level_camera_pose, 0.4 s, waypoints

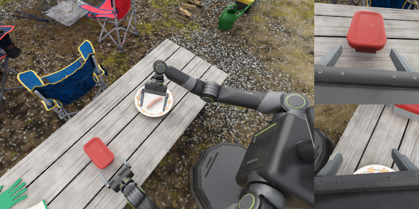R 10 802 427, -15 73 -67, -98 0 21, 110. L -195 924 144, -66 39 64, 69 0 72, 108. Camera 1455, 4 88 48, 100 -4 0
R502701357485573433402500521110 L451731286434539564569500572108

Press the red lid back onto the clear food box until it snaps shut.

R502701357485573433402500522110 L460719278433538564570500572108
